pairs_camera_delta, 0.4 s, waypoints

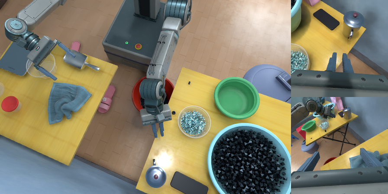R -337 -125 805, 74 61 28, -65 76 4, 110. L 54 148 799, 15 84 52, -98 20 -3, 15. Camera 919, -3 -31 -95

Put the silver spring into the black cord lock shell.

R: position x=+2 y=+18 z=+55 rotation rx=-0.1 ry=+0.0 rz=+0.0 | L: position x=+2 y=+20 z=+58
